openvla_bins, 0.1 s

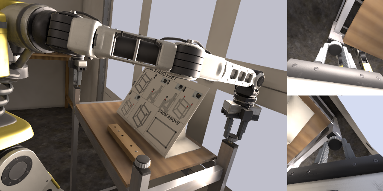R 317 141 702, -14 94 30, 99 12 9, 37. L -361 -77 1070, -14 94 31, 67 32 -67, 37. Base. Camera 421, 14 -94 -30

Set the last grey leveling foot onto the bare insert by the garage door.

128 128 128 122 168 141 0 128 128 128 122 168 142 0 128 128 128
